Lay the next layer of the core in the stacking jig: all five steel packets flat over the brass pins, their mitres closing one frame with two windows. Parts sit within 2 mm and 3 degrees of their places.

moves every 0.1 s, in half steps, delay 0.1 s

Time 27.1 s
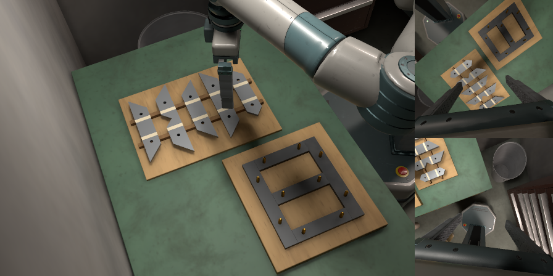C557 R553679519500600500512500599128e538624601 L498690408500600500488500401128e562635353

hold
hold
hold
hold
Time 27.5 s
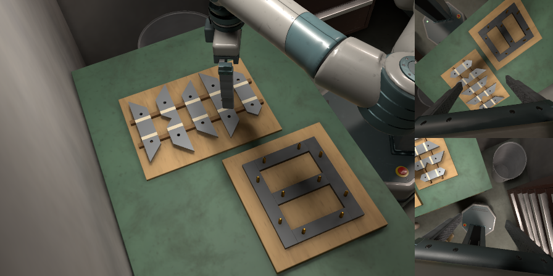C557 R553679519500600500512500599128e537624601 L498690407500600500488500401128e562635353

L494500504500492500493
L485504504500482500479
L469512506500464500500
L454522505500450500486
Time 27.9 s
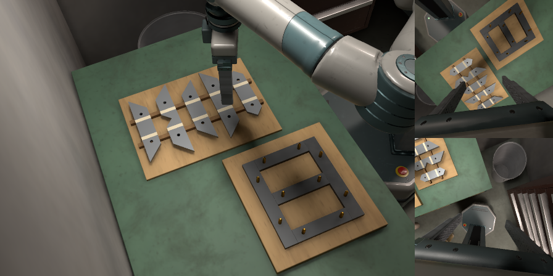C557 R553679519500600500512500599128e538624601 L496690408500600500495500400107e562635354

L441532508500438500500
L434538509499432502486
L432546509499428502500e453498536
L432548509499428502486
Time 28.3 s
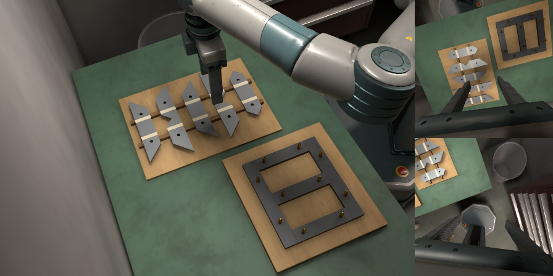C557 R553679519500600500512500599128e537624601 L484698409501600500538500408079e553635360

L432552509499428502500
L432552509499428502493
L432554509499428502500
L430552508499428502500
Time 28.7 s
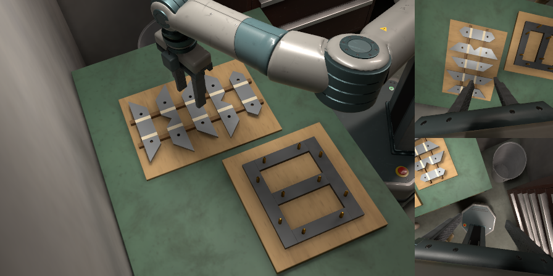C557 R553679519500600500512500599128e538624601 L473706410501600500571499429058e547636365

L431552510499428502500
L431552510499428502500e446516555
L431552510499428502500
L430552508498428504500
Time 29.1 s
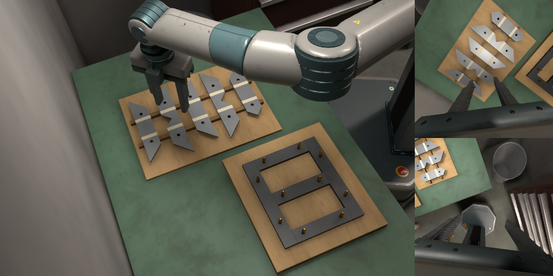C557 R553679519500600500512500599128e538624601 L460716412501600500594499467058e537639373

L432552509498428504500
L434552509499430502500
L441552508499436502500
L448552507499444502500
